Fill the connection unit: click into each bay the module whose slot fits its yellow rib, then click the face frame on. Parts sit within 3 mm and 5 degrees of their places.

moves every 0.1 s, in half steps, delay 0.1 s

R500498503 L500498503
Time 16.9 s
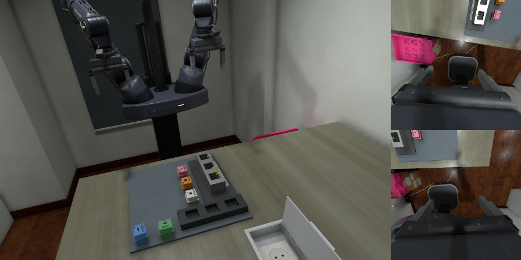C527 R412569488500600500404500471110e372487551 L506565506500600500404500471110e517487581

B504501500
B514503500
R501500499 B528505500
B541507500
B552509500
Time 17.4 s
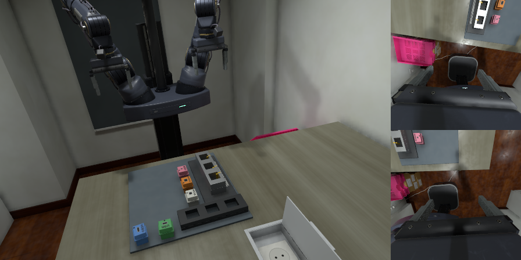C527 R417569479500600500404500470110e377487542 L510564498500600500404500471110e522487572

B559511499
B562512499
B561512500
B556510500
B550509500
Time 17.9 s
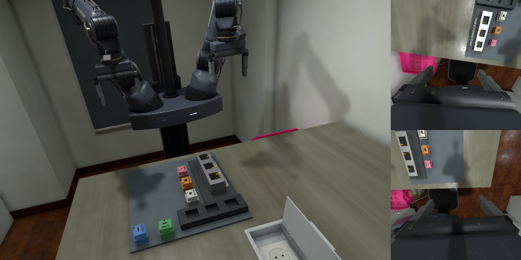C527 R432569451500600500404500471110e391487514 L525565469500600500404500471110e536486544

B539507500
B525505500
L497498506
hold
hold
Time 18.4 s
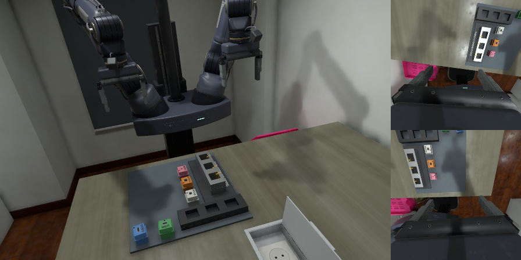C527 R437569441500600500404500471110e396487504 L530565459500600500404500471110e542486534

hold
hold
hold
hold
hold
